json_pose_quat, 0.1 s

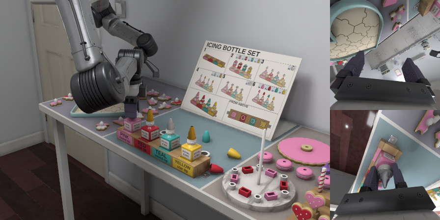R 186 -80 105, -1 0 -100, 5 100 0, 35. L 113 181 140, -50 -59 -64, 19 -79 59, 94. Base. Camera 363 -1196 570, -6 92 -38, 100 6 0
{"right": {"position": [0.186, -0.080, 0.105], "rotation": [0.003, -0.025, -1.000, -0.002], "gripper": 0.035}, "left": {"position": [0.113, 0.181, 0.140], "rotation": [0.325, 0.905, 0.003, -0.276], "gripper": 0.094}, "base": [0.000, 0.000, 0.000]}

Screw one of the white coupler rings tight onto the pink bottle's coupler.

{"right": {"rotation": [0.002, -0.262, -0.965, -0.003], "gripper": 0.026}, "left": {"position": [0.114, 0.180, 0.140]}}
